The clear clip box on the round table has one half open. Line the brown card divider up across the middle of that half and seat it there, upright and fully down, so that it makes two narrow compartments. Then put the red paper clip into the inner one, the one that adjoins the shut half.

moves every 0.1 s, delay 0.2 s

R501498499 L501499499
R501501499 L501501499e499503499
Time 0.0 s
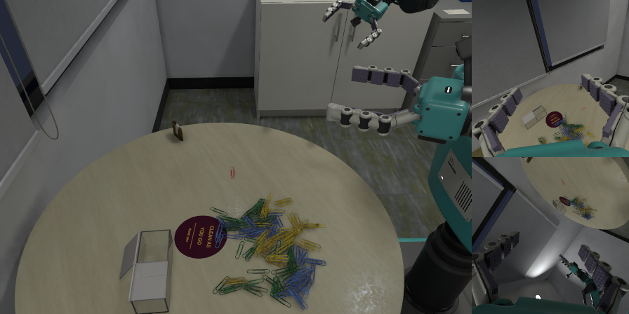C541 R575597496431527433571539442116e654510479 L539569367413508549549501587116e671508375

R501508500e499510501 L501508499e499510500
R501518500e499519502 L501517500e499518499
R501525500e498525503 L501525500e497524499
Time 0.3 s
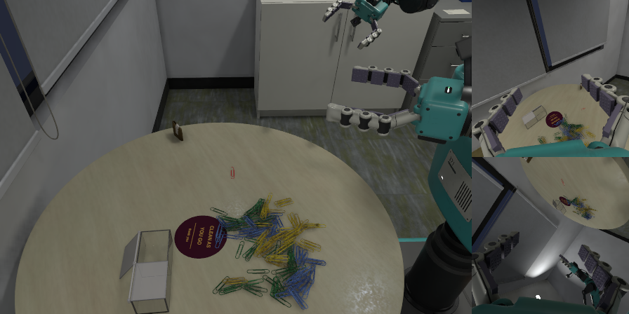C541 R575597496431527433571539442116e654510479 L539569367413508549549501587116e671508375

R501528499e498528503 L501528500e497527498
R501525499e500528499 L501526499e500528500
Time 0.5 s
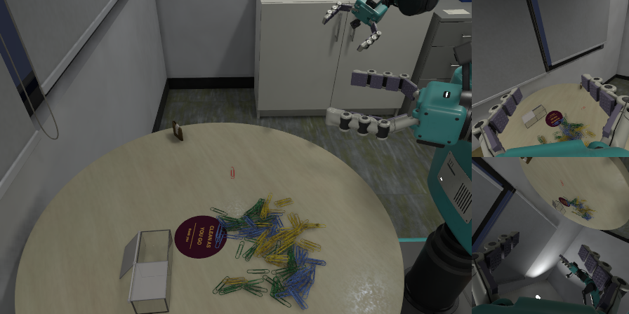C541 R575600496431527433571539442116e654513479 L539571367413508549549501587116e670510375

R501518499e502522497 L502518499e502523501
hold
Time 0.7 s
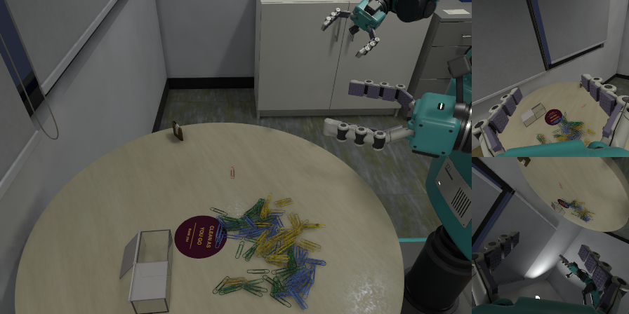C541 R575605496431527433571539442116e653517480 L539576367413508549549501587116e670515374

hold
hold
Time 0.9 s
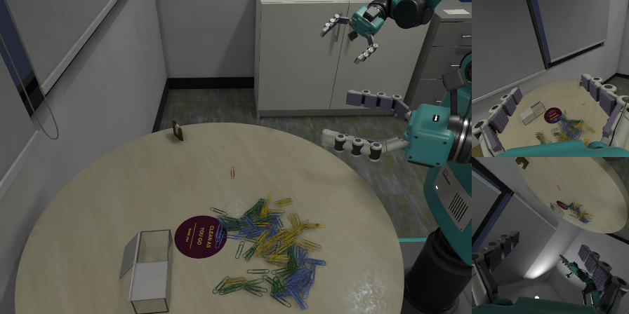C541 R575609496431527433571539442116e654522479 L539580367413508549549501587116e670519374

hold
R490503497506501501496
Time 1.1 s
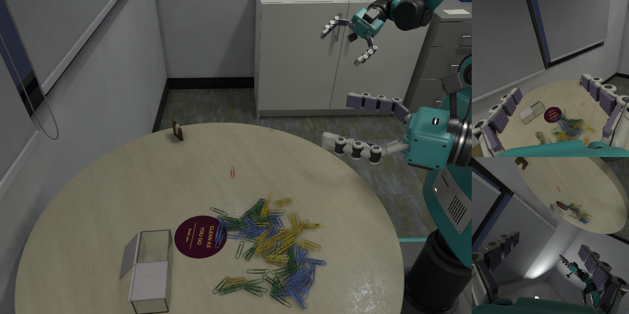C541 R575609495431527433571539442116e654523478 L540581367413508549549501587116e671521375

R478506495512503502487
R461512490521504504500
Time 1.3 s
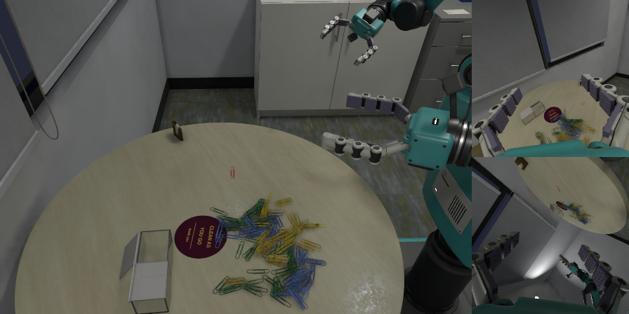C541 R575610496431527433571539442116e654523479 L539581367413508549549501587116e671521375

R448516487527505504478
R438520484533505504500
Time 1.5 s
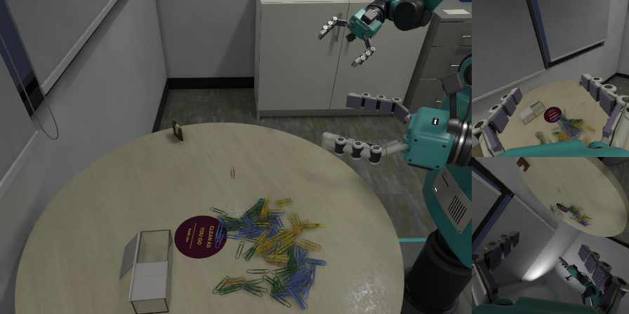C541 R572611495430530435570543443115e654522477 L540581367413508549549501587116e671521375

R432521483537505503489
R430522483539504503500
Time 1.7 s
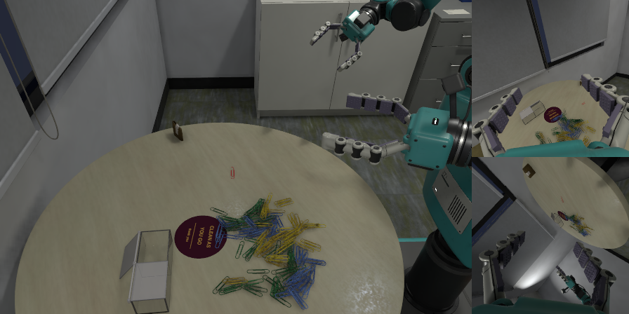C541 R564613493427536442568552448094e654522474 L540581367413508549549501587116e671521375

R429522483539503501489
R429522483539502499500 L501499500
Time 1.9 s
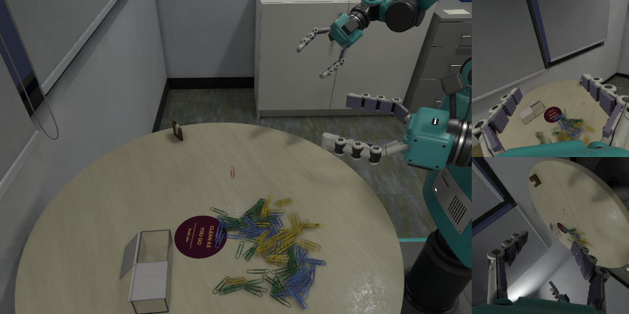C541 R553617490426546451566562457084e654522471 L539581367413508549549501587116e671521375

R428521483539501498490
R428520482538500496500
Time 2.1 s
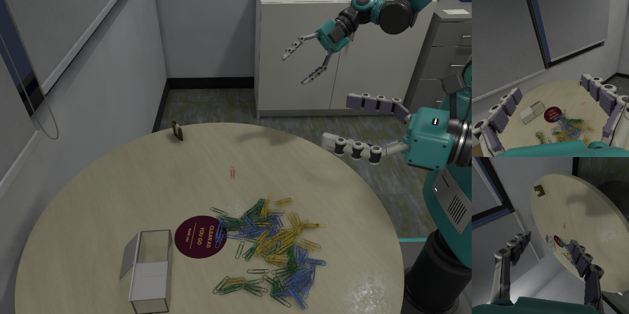C541 R541621487424554463565570471075e652522469 L539581367413508549549501587116e671521375

R427520482538499495490
R427520482537498493500
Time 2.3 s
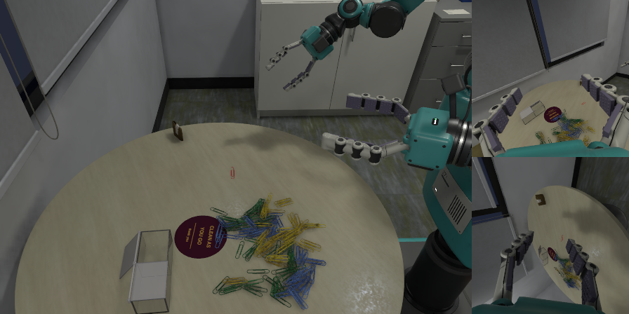C541 R529626485425562476566574486065e648522468 L539581367413508549549501587116e671521375

R427521482536497491490
R428521482535497489500
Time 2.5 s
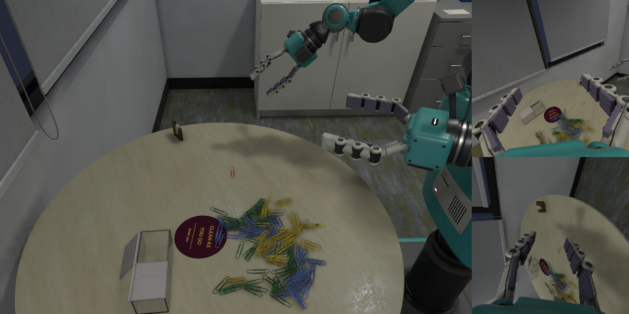C541 R518629482427568490568573502056e640524468 L539581367413508549549501587116e671521375

R428522482535496487492
R429522483534496485500
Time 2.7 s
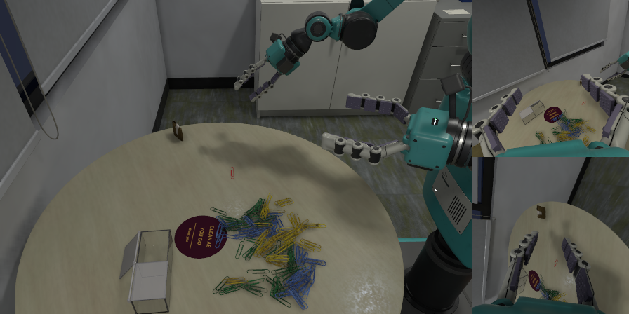C541 R506633479431572503571568518047e631527466 L539581367413509549549501587116e671521375

R429523485533496484500
R433525488530497483500
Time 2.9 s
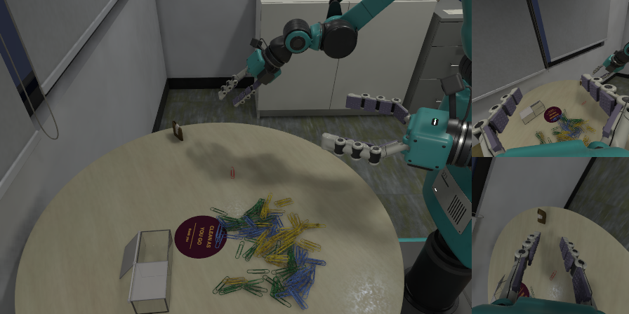C541 R494637476436575516575558532040e620533463 L539581367413509549549501587116e671521375

R438526492528497483500
R448527498524497484500
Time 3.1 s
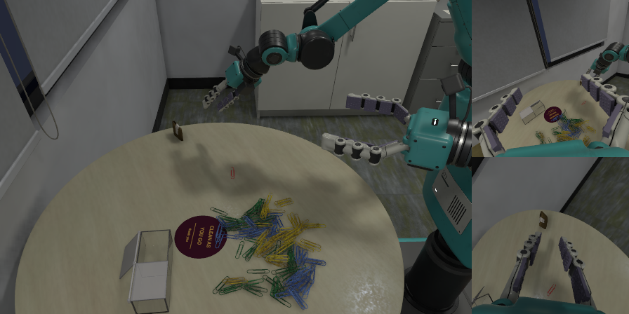C541 R482641473442576528579544543039e608541459 L539581367413509549549501587116e671521375

R458527504520497485500
R470524509516498487500
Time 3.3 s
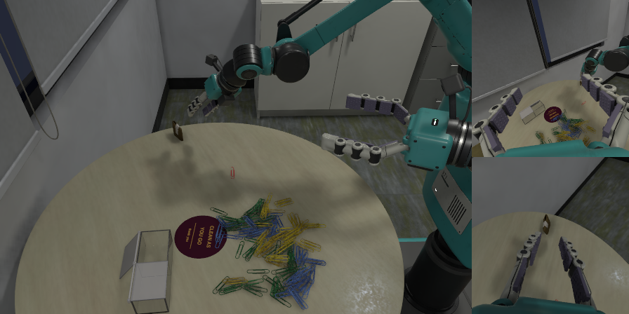C541 R471646471449576540581528551039e597551455 L539581367413509549549501587116e671521375

R480520511512498490500
R490513509508499494500
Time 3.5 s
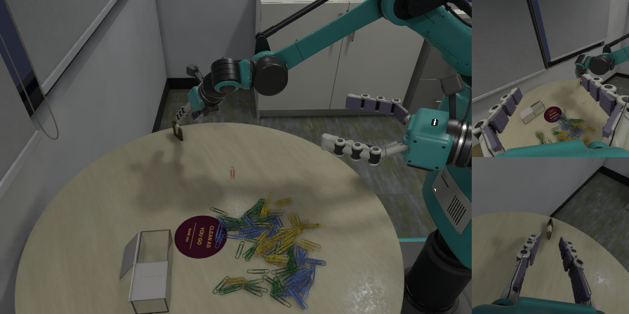C541 R463650471455575548582514555039e589563452 L539581367413509549549501587116e671521375

hold
hold
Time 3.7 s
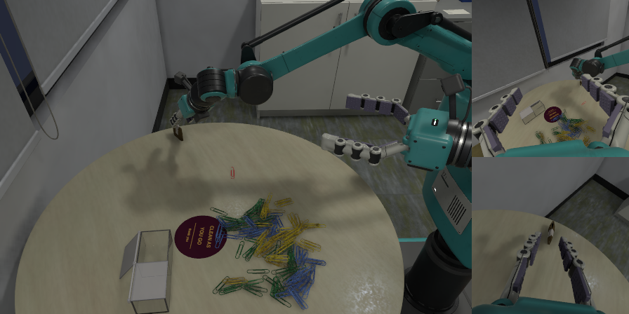C541 R459654473460574554583504556039e584573451 L539581367413509549549501587116e671521375

hold
hold
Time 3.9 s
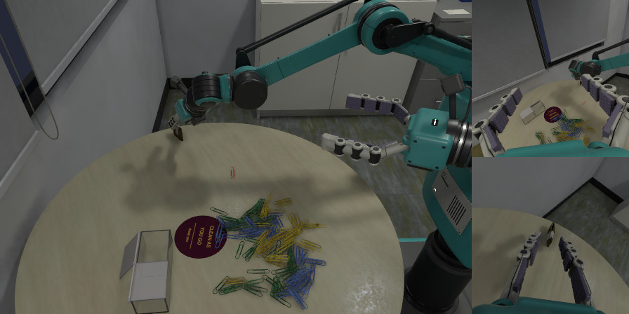C541 R458656474461573556582500557039e583576451 L539581367413508549549501587116e671521375

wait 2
R501497501
hold
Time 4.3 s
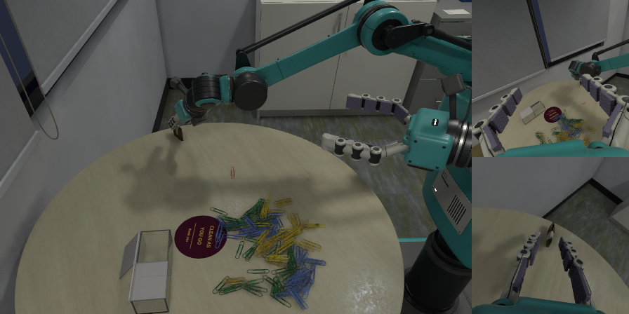C541 R458656474461573556582500557039e583577451 L539581367413508549549501587116e671521375

hold
hold
R497504506500500500497
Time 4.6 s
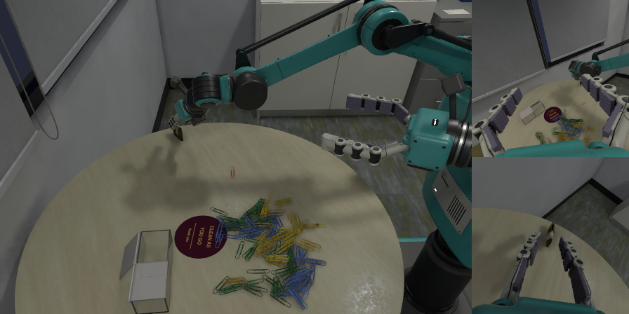C541 R458656474461573556582500557039e583577451 L539581367413508549549501587116e671521375

R494511512
R491517517500500500497
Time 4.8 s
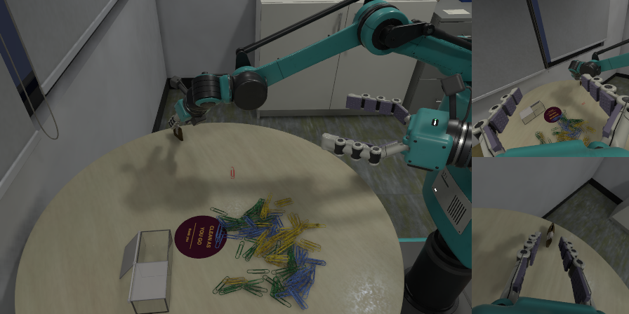C541 R458656474461573556582500557039e583576451 L539581367413508549549501587116e671521375

R490519518
R491517515
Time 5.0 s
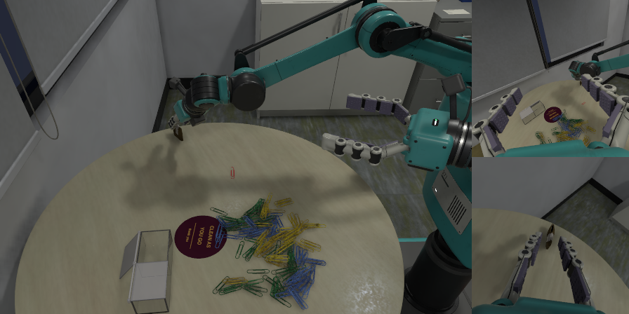C541 R457658476461573556582500557035e582578451 L539581367413508549549501587116e671521375

R493513511
R497507507
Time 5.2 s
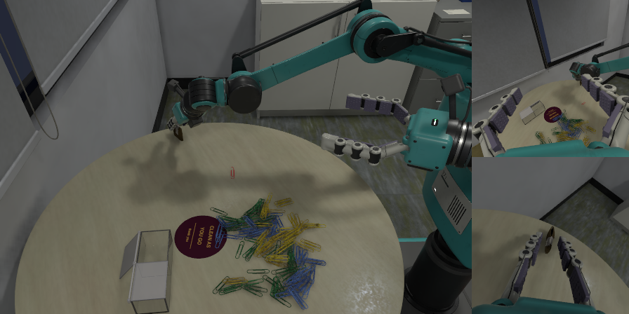C541 R455662479462573556582500557035e581582453 L539581367413508549549501587116e671521375

hold
hold
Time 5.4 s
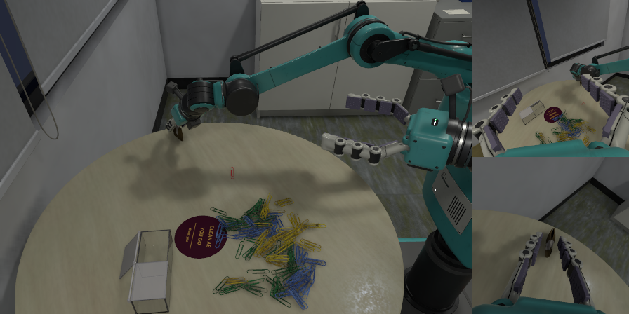C541 R453664481461573556582500557035e579586453 L539581367413508549549501587116e671521375

hold
R501498500500500500479
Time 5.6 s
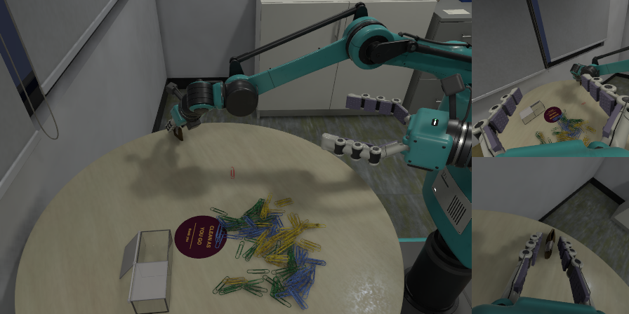C541 R453665482461573556582500557035e579587454 L539581367413508549549501587116e671521375

hold
hold
hold
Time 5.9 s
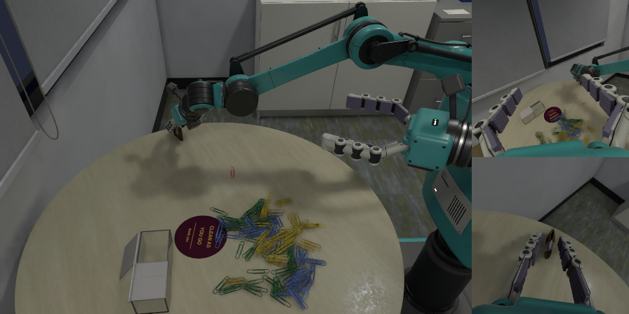C541 R453665482461573556582500557034e579587454 L539581367413508549549501587116e671521375

hold
R500495500
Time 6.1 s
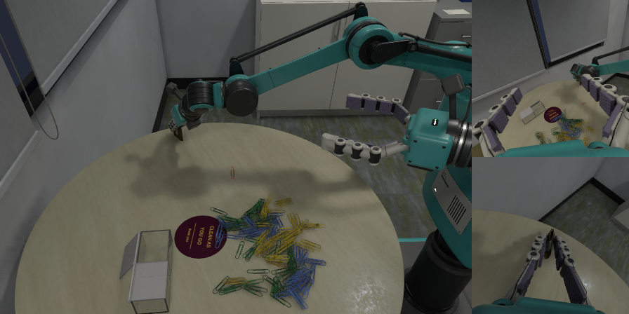C541 R453665482461573556582500557017e579587454 L539581367413508549549501587116e671521375

R500490501500500500496
R501482501
R501476501
